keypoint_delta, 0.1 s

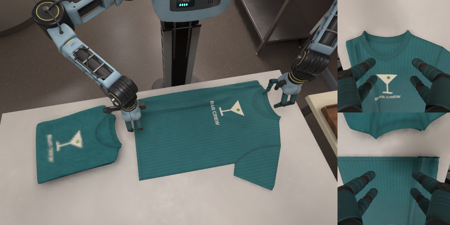R -137 708 290, 0 100 -1, -17 1 99, 63, tips 18 -40 131, 19 40 131, -19 40 131, -19 -39 131. L 449 708 394, 0 100 0, 17 0 -99, 63, tips 19 40 131, 19 -40 131, -19 -40 131, -19 40 131. Base. Camera 852, -1 91 41, 100 1 0

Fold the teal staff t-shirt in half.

R501503495501500496499499505t500500500i500500500m500500500r500500500 L501503494500499498499499506t500500500i500499500m500500500r500500500 B526500500
